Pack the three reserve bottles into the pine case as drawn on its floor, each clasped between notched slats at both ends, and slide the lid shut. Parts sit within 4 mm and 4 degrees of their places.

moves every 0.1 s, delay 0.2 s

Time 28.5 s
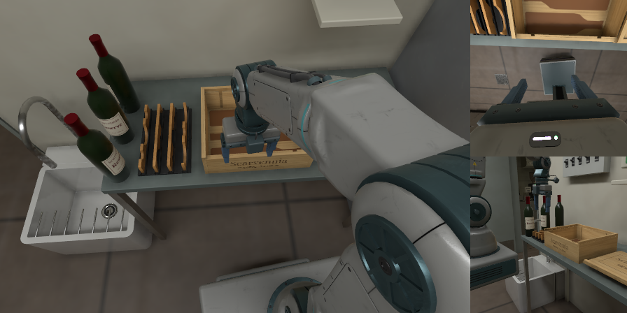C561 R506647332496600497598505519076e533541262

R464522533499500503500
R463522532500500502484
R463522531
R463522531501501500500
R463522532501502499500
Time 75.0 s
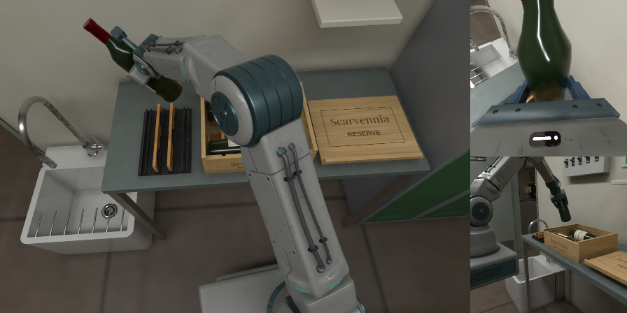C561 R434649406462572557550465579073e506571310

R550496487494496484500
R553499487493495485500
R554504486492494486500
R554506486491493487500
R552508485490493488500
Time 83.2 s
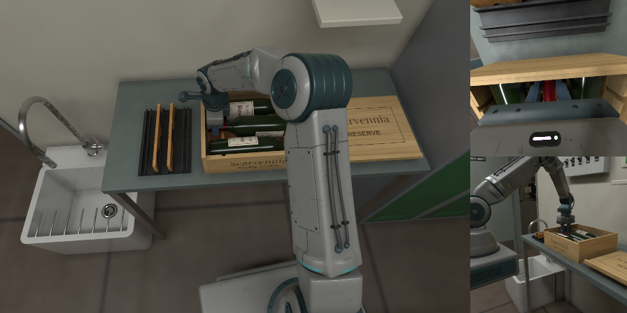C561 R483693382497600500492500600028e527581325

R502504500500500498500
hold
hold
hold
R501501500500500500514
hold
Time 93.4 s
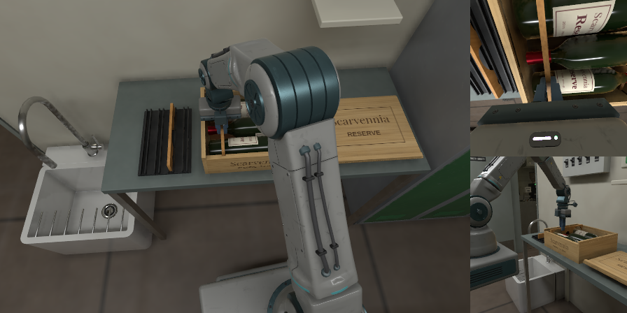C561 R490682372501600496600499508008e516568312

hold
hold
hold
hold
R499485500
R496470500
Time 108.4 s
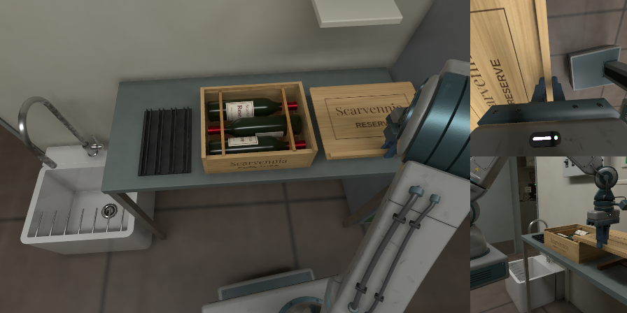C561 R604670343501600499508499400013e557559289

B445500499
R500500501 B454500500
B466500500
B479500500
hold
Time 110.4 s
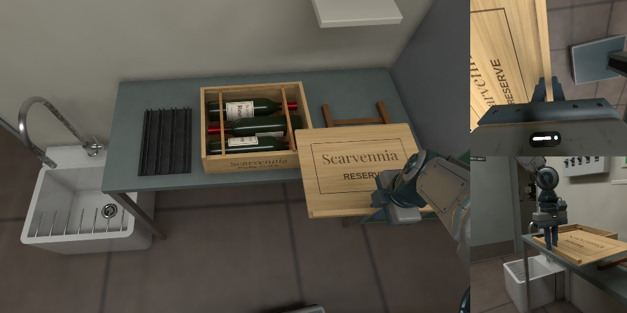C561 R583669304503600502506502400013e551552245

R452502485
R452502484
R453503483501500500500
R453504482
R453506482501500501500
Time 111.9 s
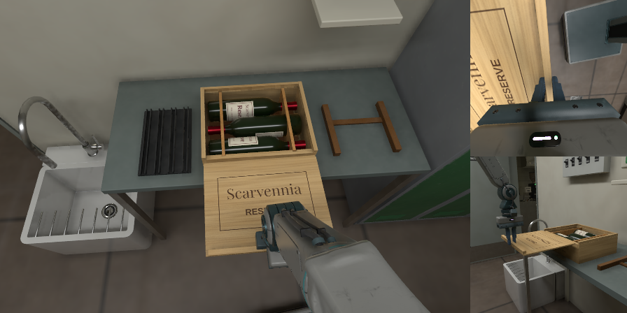C561 R523679285501600500509500400013e529548235

hold
R500499505
R500499510501501500500
R500499512
R500499511
R500499506
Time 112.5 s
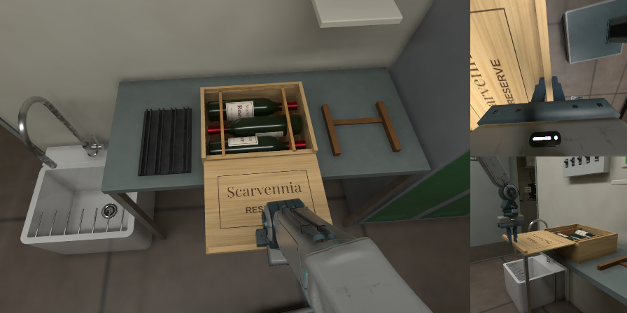C561 R523679287501600500508500400013e529549236

hold
R500499501
hold
R500499502
R500500509
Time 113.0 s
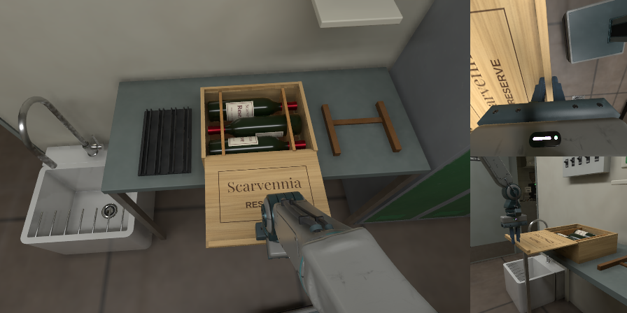C561 R522679289501600501508500400013e528550237

R500501519
R499501529
R498500535
R498500538
R498500541
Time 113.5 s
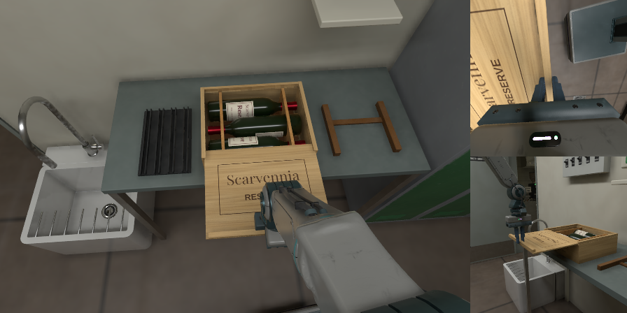C561 R522680297501600500508500400013e527552242

R499500542
R499500542
R498499541
R498499541
R498499542
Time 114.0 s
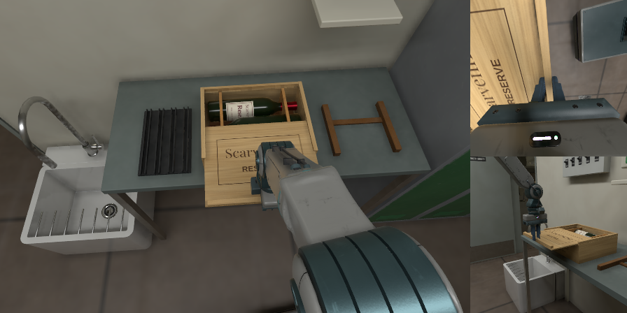C561 R521680318501600500508500400013e524560254

R498499542
R498499541
R498500539
R499500531
R499499521
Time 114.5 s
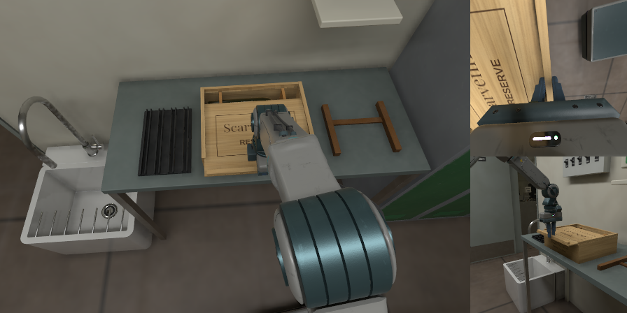C561 R519680340501600500508500400013e523572267

R499499514
R499499510
R500499506
hold
R500499500
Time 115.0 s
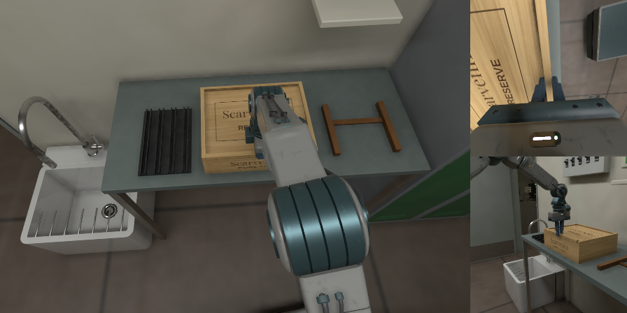C561 R518680352501600500508500400013e522580274

hold
hold
R500499501
R500499502
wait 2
R500500502500500500527
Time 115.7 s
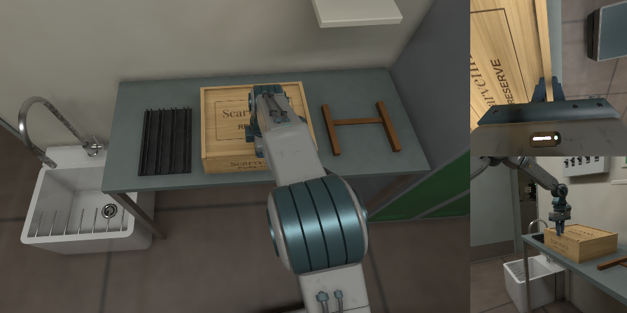C561 R518680352502600501508500400013e523580274

hold
hold
hold
R500493499
R500480498
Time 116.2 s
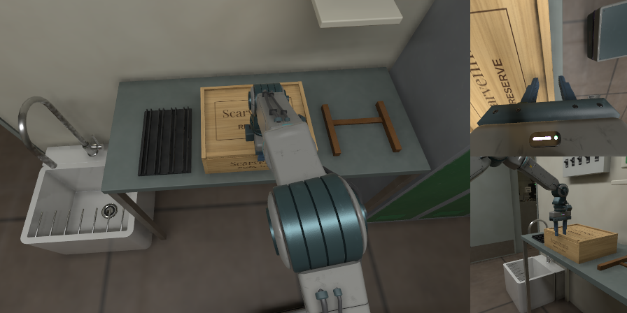C561 R518680353502600500508500400040e523581274

R500465493
R501455487
R501458484
R501468485
R501481489
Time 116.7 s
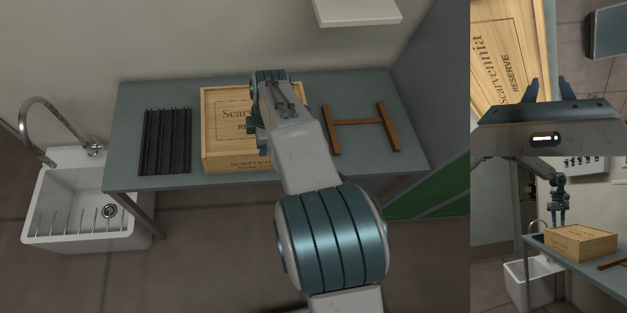C561 R518664349501600501508501400040e523573269

R500492495
R500499498
hold
R500500500
hold
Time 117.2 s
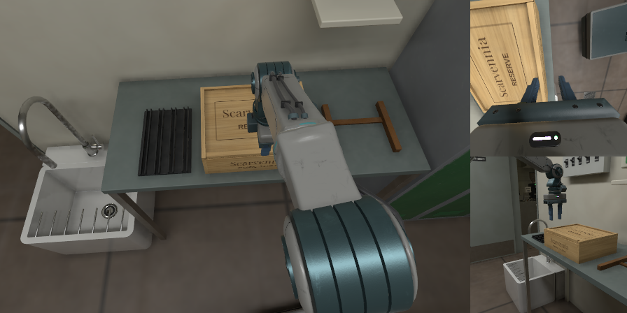C561 R519657345501600501508500400040e524567263

hold
hold
hold
hold
hold
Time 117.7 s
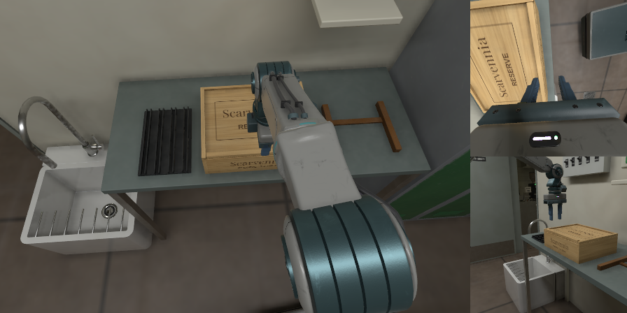C561 R519657345501600501508500400040e524567263

hold
hold
hold
hold
hold
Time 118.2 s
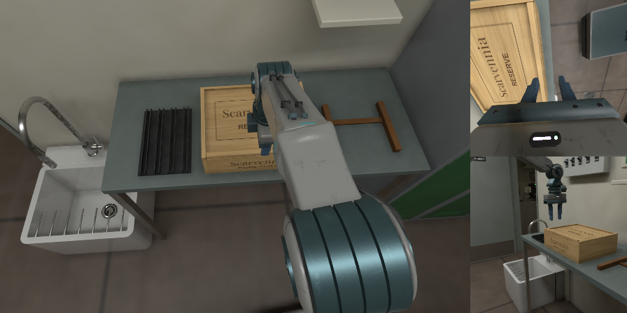C561 R519657345501600501508500400040e524567263

done
